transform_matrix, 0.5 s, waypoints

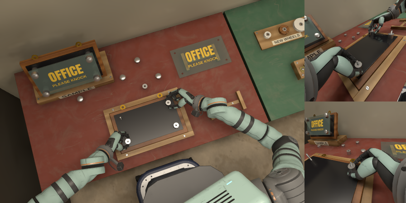R 458 -64 36, -1 78 -62, 100 0 -2, 12, tips 13 22 104, 13 55 106, 6 38 54. L 362 144 38, -16 -48 -86, -94 34 -1, 11, tips 13 -23 104, 13 -56 106, 6 -36 54. Base. Camera 235 101 1163, 21 -9 -97, -32 -95 2
right matrix: 0.016 1.000 -0.010 0.458 0.622 -0.002 0.783 -0.064 0.783 -0.018 -0.622 0.036; gripper: 0.012; thumb: 0.013 0.022 0.104; index: 0.013 0.055 0.106; middle: 0.006 0.038 0.054
left matrix: -0.302 -0.939 -0.163 0.362 -0.810 0.343 -0.476 0.144 0.503 -0.012 -0.864 0.038; gripper: 0.011; thumb: 0.013 -0.023 0.104; index: 0.013 -0.056 0.106; middle: 0.006 -0.036 0.054
base: 0.000 0.000 0.000

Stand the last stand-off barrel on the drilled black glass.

right matrix: 0.016 1.000 -0.009 0.457 0.622 -0.002 0.783 -0.070 0.782 -0.018 -0.622 0.051; gripper: 0.027; thumb: 0.013 0.012 0.104; index: 0.013 0.066 0.106; middle: 0.006 0.037 0.061
left matrix: -0.295 -0.940 -0.173 0.400 -0.813 0.342 -0.471 0.124 0.502 0.001 -0.865 0.074; gripper: 0.030; thumb: 0.013 -0.010 0.104; index: 0.013 -0.069 0.105; middle: 0.006 -0.036 0.062
base: 0.000 0.000 0.001
